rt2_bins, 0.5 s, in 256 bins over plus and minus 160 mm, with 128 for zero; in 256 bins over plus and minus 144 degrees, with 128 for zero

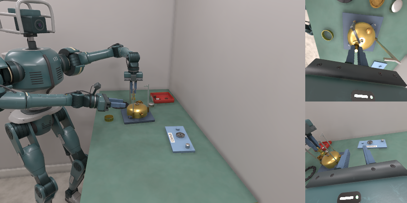R 561 97 203, 58 79 -20, 81 -59 0, 40. L 458 331 178, 0 0 -100, 78 62 0, 10. Base. Camera 1149 -593 590, -47 79 -38, 85 52 4

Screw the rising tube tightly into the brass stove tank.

0 128 128 128 128 128 128 163 138 138 116 128 128 130 254 128 128 128
